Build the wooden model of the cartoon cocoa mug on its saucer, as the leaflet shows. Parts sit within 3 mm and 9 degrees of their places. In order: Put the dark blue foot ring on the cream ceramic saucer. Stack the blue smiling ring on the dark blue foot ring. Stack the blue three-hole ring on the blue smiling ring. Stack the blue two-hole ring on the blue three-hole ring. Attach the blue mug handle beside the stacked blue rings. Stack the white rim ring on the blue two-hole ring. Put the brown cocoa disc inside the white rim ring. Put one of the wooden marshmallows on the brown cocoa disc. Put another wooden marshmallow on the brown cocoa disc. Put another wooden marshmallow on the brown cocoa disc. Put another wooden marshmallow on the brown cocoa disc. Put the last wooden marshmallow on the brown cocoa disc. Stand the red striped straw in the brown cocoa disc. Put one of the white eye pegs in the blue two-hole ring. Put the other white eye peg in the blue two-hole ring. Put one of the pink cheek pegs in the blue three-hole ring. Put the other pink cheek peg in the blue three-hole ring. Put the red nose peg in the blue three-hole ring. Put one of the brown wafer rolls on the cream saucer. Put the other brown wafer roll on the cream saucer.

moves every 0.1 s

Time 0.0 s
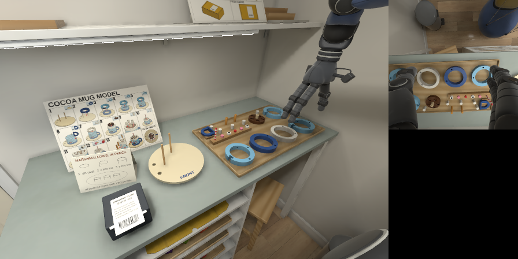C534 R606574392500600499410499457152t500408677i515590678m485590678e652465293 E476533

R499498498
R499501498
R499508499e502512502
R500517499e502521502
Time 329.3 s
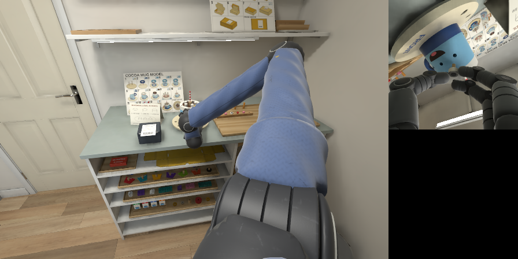C532 R498616474493501600420440495008t500482658i515518660m485507658e581527408 E440532

hold
R500497496
hold
R501497497
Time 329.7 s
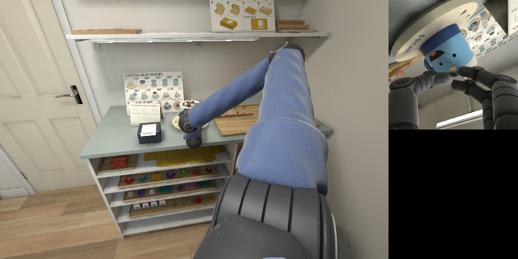C532 R498616473493501600420440495008t500482658i515518660m485507658e582527407 E440532

hold
hold
R501498498e488491502
R501498500501499500500e477479504
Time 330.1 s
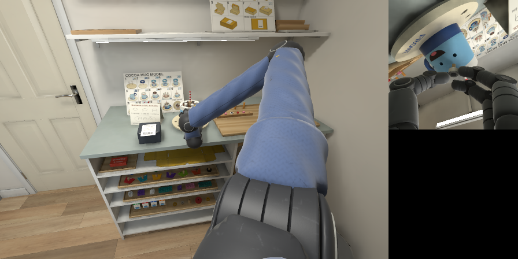C532 R498616474493501600420440495008t500482658i515518660m485507658e581526407 E440532

R500498501e467470504
R499498502501499500500e467471504
R500498502e472478503
R501498503e475482503
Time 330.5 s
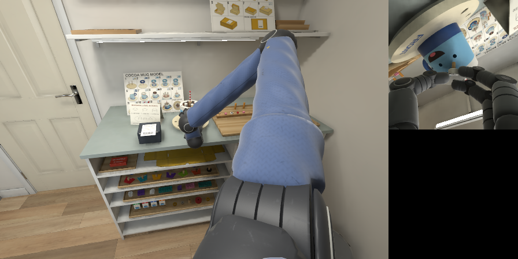C532 R498616476492499600420440493008t500482658i515518660m485507658e573518408 E440532

R501497503e478485503
Re484490502
hold
hold
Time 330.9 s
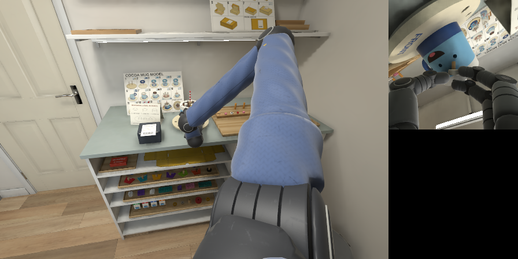C532 R498616477492500600420440493008t500482658i515518660m485507658e570516408 E440532

hold
R500498498
R500498500
R500498502
R500498502
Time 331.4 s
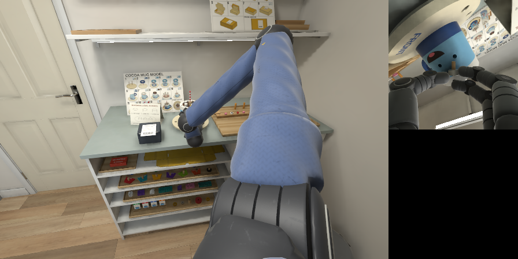C532 R498616477492500600420440493008t500482658i515518660m485507658e568515409 E440532

R500498498
hold
R501498497
hold
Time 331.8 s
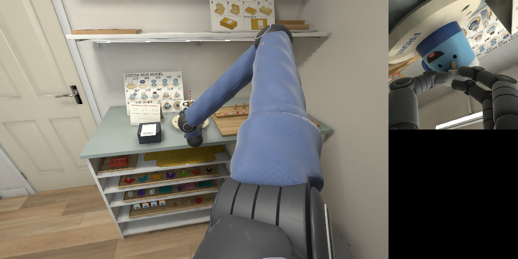C532 R498616477492500600420440493008t500482658i515518660m485507658e568515408 E440532

hold
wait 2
R500498498
R499498498
R499498500
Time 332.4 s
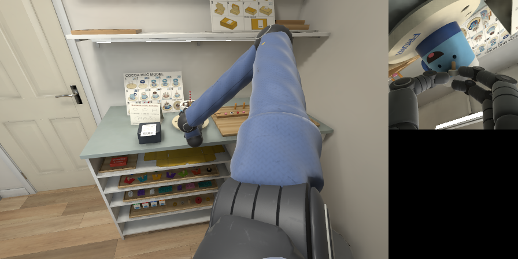C532 R498616477492500600420440493008t500482658i515518660m485507658e568515409 E440532

R500498501
R500498502
R500498503
R499497503
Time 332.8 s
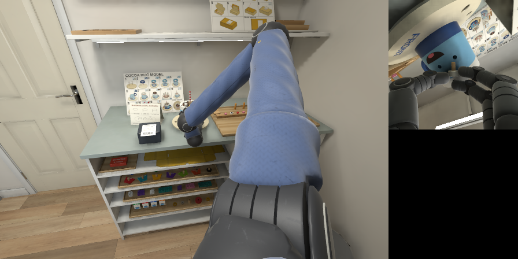C532 R498616479492500600420440493008t500482657i515518659m485507658e565513409 E440532

R500498497
hold
R501498499
hold
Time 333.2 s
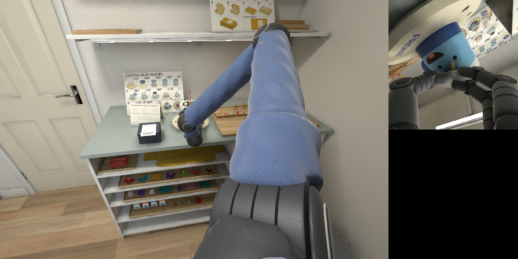C532 R498616478492500600420440493008t500482657i515518660m485507658e566514409 E440532

hold
hold
R501497492
R503497486
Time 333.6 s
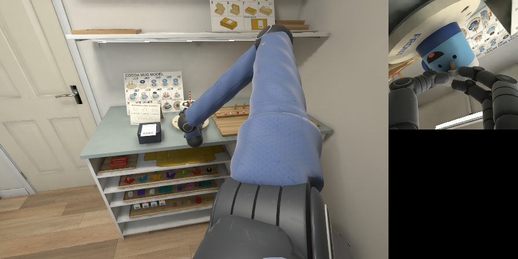C532 R498616476492500600420440493008t500482658i515518660m485507658e569515408 E440532

R517495485500501500500
R531491490499502500500
R537488498497504501500
R539488507494507502500e476454489
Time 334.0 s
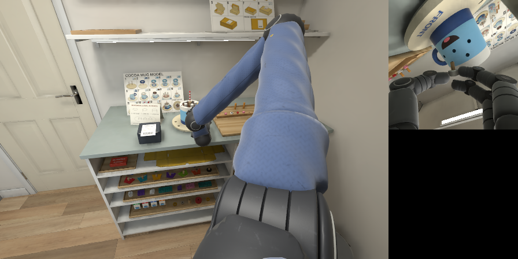C532 R511613475496503600421439499008t500482658i515518660m485507658e573508404 E440532

R538489511492509503500e464449487
R535489512491511504500e461445483
R534489512490512504500e470450479
R537487513489513504500
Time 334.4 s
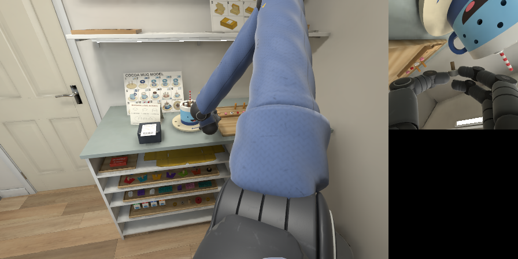C532 R527609481510516598425436518008t500482658i515518660m485507658e562486397 E440532

R544487515487515505500e490458474
R548486517486516505500e502465474
R549487519486516505500e512477477
R549489520487517506500e516488484
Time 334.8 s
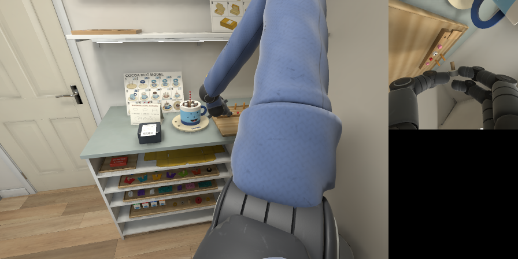C532 R548605490529535589437437546008t500482658i515518660m485507658e562471386 E440532

R550492522487518505500e515496491
R549496523487518505500e517506499
R548500524488518505500e522517506
R548503525488518504500
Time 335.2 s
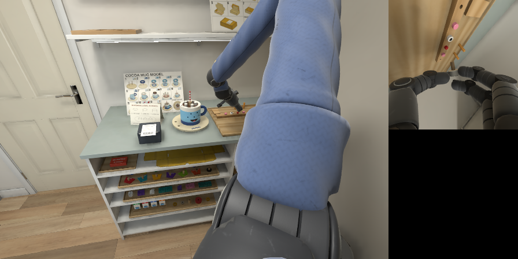C532 R569605500547553571457444570008t500482658i515518660m485507658e569472383 E440532

R548507525488519503500
R546508526489519503500e500533526
R545509526490519503500e495537529
R545509525490518502500e492542532
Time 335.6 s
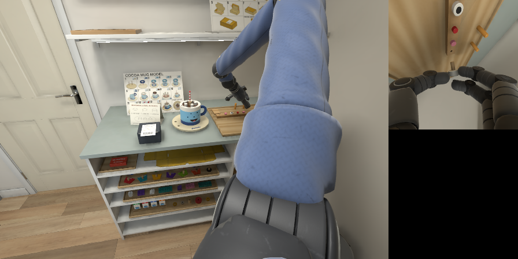C532 R589609512560565546481456587008t500482658i515518660m485507658e571483391 E440532

R543509523491517501500e489546533
R540508522492516501500e486549533
R537509520494513501500
R536510519495511500500e494557528
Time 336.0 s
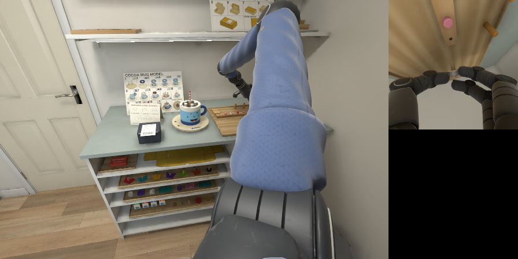C532 R606614522567570524501466594008t500482658i515518660m485507658e566500402 E440532

R532513515497507499500e498556525
R528518511499504499500
R519517506
R508513501
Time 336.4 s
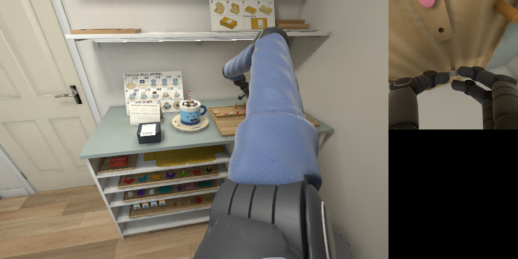C532 R616622527568570519506469595008t500482658i515518660m485507658e566517409 E440532

R500506498
R499502497
hold
hold
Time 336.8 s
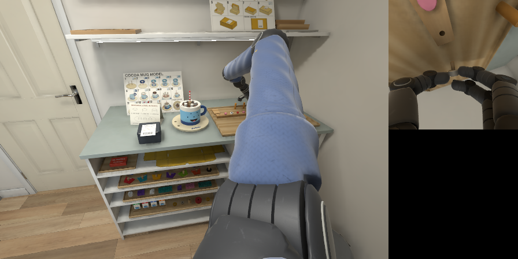C532 R616623527569570519506468595008t500482658i515518660m485507658e567518410 E440532

R499499498
R495506499
R490513499499500501500
R490516499
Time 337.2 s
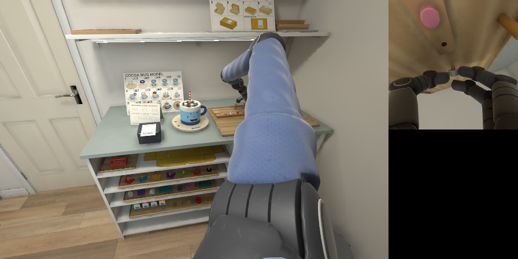C532 R613628528568571519506469595008t500482658i515518660m485507658e565520411 E440532

R492514498500499501500
R495508498500499506500
R497501497498500512500
R499498497497500515500
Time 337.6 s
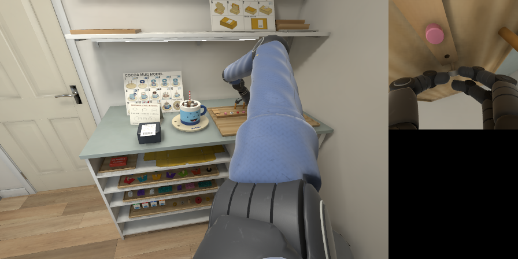C532 R611631527560578517509472596008t500482658i515518660m485507658e568522410 E440532

R499498497497500516500
R498499497498500516500
R498499497498500515500
R499499497497500515500
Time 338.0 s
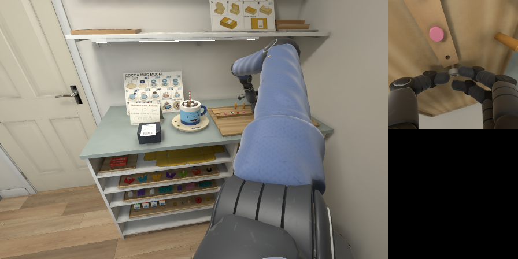C532 R610632528541590514514479597008t500482658i515518660m485507658e577524408 E440532

R498498497497500515500
R498498496498500515500
R499499495498500515500
R499499495497500515500
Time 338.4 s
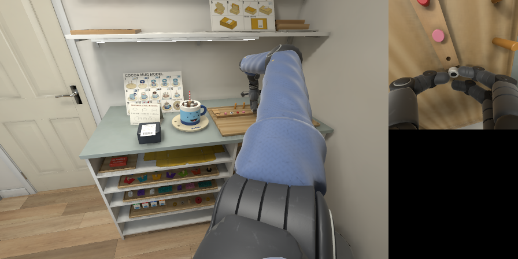C532 R608632527520597510518487598009t500481658i515518660m485507658e580529408 E440532

R499499496497500515500
R498499496498501515500
R499498496498501514500
R500497495499500509500
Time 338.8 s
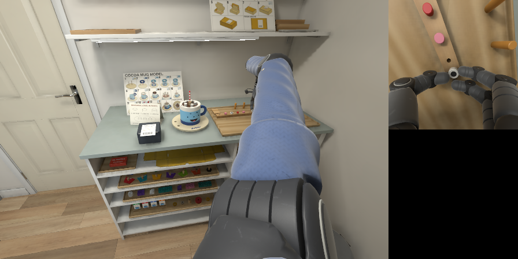C532 R607633527500600504520496598009t500482658i515518660m485507658e576536411 E440532

hold
hold
hold
R500492496i500497499m500500501
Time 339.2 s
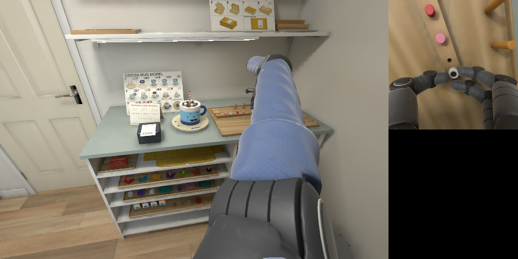C532 R607632527499600505520496598008t500482658i515518660m485507658e576537411 E440532

R499487496t500502499
R493488494
R487494492
R484497491
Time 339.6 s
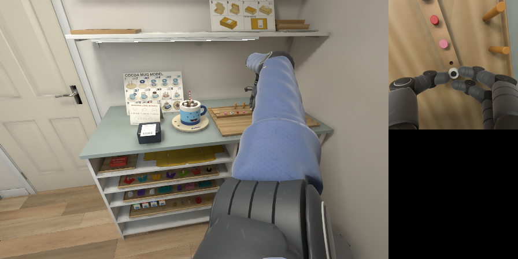C532 R604629526499600505520495598008t500482658i515518660m485507659e576534411 E440532

R485498491e503496498
R491498493
hold
R499498495
hold
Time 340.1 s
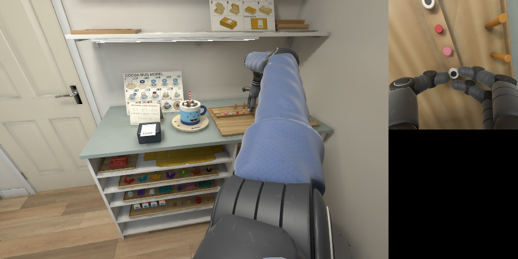C532 R601629525499600505520495598008t500482658i515518660m485507659e579532409 E440532

hold
R499499495
R498500495
R498501496
R499502496500500500500
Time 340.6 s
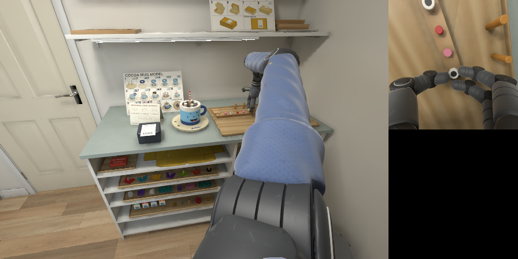C532 R600629525499600505520495598008t500482658i515518660m485507659e579532409 E440532

R501504496
R501504497
R501502496
hold
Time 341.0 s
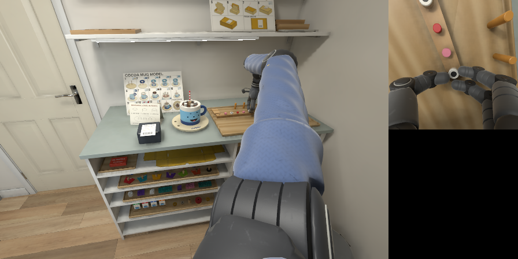C532 R601632525499600504520496598008t500482658i515518660m485507659e578533409 E440532

hold
hold
hold
hold
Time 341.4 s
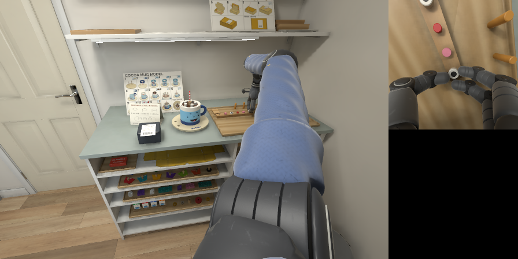C532 R601632526499600505520496598008t500482658i515518660m485507659e579533409 E440532

R499499495
hold
hold
R500501495
